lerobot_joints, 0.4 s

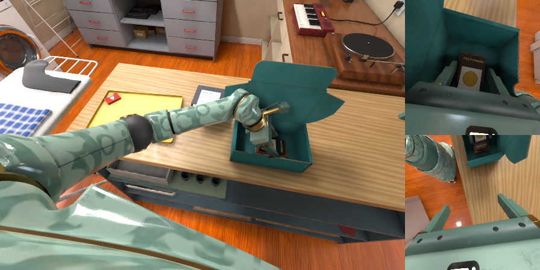R joints 72 54 -46 96 145 -142 -8, 475 -312 1086, -5 22 -97, 98 20 0, 110. L joints 52 11 -61 78 -136 68 -48, 503 -81 877, 13 -64 -75, -98 -19 -1, 69. Torso joints 358. Base. Head 22 56. Camera 125 27 1383, 52 21 -83, 38 -93 0
{"right_j1.pos": 71.6, "right_j2.pos": 53.6, "right_j3.pos": -45.7, "right_j4.pos": 95.9, "right_j5.pos": 144.9, "right_j6.pos": -141.5, "right_j7.pos": -7.5, "right_grip.pos": 100, "left_j1.pos": 51.6, "left_j2.pos": 10.8, "left_j3.pos": -61.4, "left_j4.pos": 78.5, "left_j5.pos": -136.0, "left_j6.pos": 67.8, "left_j7.pos": -48.4, "left_grip.pos": 63, "t1.pos": 358.5, "forward.pos": 0.0, "left.pos": 0.0, "turn_left.pos": 0.0, "pan.pos": 22.1, "tilt.pos": 55.7}

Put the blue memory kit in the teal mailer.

{"right_j1.pos": 71.6, "right_j2.pos": 53.6, "right_j3.pos": -45.7, "right_j4.pos": 96.0, "right_j5.pos": 144.9, "right_j6.pos": -141.5, "right_j7.pos": -7.5, "right_grip.pos": 100, "left_j1.pos": 53.5, "left_j2.pos": 11.8, "left_j3.pos": -61.4, "left_j4.pos": 81.6, "left_j5.pos": -136.3, "left_j6.pos": 70.3, "left_j7.pos": -46.4, "left_grip.pos": 63, "t1.pos": 358.5, "forward.pos": 0.0, "left.pos": 0.0, "turn_left.pos": 0.0, "pan.pos": 22.1, "tilt.pos": 55.7}
